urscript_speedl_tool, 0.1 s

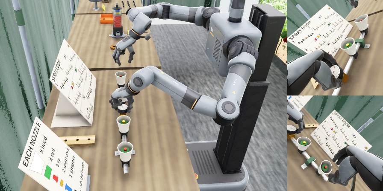R -87 678 1279, 0 100 1, -94 0 -33, 40, tips 17 19 123, 26 75 125, 6 75 124, -13 40 66. L -80 769 998, 1 100 0, 91 -1 -42, 41, tips 17 -16 124, 26 -73 125, 6 -75 125, -14 -42 56. Base. Camera 1716, 1 57 82, 100 -2 0

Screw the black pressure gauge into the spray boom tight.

speedl(in_tool([0.000, 0.000, 0.000, 0.00, 0.00, 0.00]), a=5) # right
rq_move(148) # right
set_thumb([0.000, 0.000, 0.000]) # right
set_index([0.000, 0.000, 0.000]) # right
set_middle([0.000, 0.000, 0.000]) # right
set_ring([0.000, 0.000, 0.000]) # right
speedl(in_tool([0.001, 0.004, 0.005, 0.00, 0.00, 0.35]), a=5) # left
rq_move(185) # left
set_thumb([0.000, 0.000, 0.000]) # left
set_index([0.000, 0.000, 0.000]) # left
set_middle([0.000, 0.000, 0.000]) # left
set_ring([0.000, 0.000, 0.000]) # left
set_base([0.000, 0.000, 0.00])
